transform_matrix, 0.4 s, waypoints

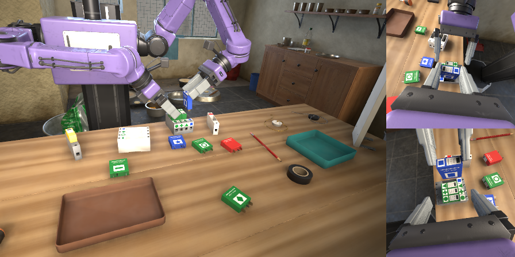R 413 257 84, -13 66 -74, 98 19 0, 94. L 412 324 140, 10 -76 -64, -99 -12 0, 44. Camera 1096 146 382, -85 25 -47, 24 97 7
right matrix: -0.139 0.982 -0.128 0.413 0.731 0.189 0.656 0.257 0.668 -0.002 -0.744 0.084; gripper: 0.094
left matrix: 0.076 -0.992 0.096 0.412 -0.640 -0.123 -0.758 0.324 0.764 -0.004 -0.645 0.140; gripper: 0.044

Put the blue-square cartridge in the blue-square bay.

right matrix: -0.142 0.982 -0.125 0.413 0.728 0.189 0.659 0.257 0.671 0.002 -0.742 0.084
left matrix: 0.112 -0.982 0.152 0.400 -0.587 -0.189 -0.788 0.328 0.802 -0.001 -0.597 0.135; gripper: 0.030
